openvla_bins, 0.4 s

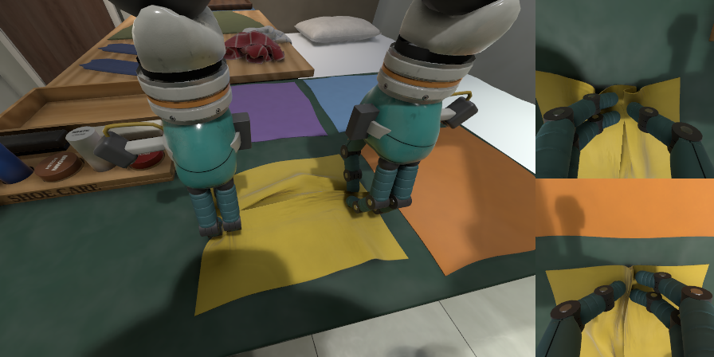R 126 18 289, 0 66 75, 21 73 -65, 7, tips 0 -7 143, 12 20 144, -12 13 145. L -58 40 268, -1 67 75, -21 -73 65, 8, tips 0 11 143, 12 -15 145, -12 -12 144. Base. Head -12 48. Camera 1042, 0 -67 -74

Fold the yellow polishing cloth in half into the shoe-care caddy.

128 128 128 128 128 128 61 128 115 131 128 128 129 128 139 130 128 128 128 128 128 128 27 128 129 128 128 128 128 128 127 129 128 128 128 128 128
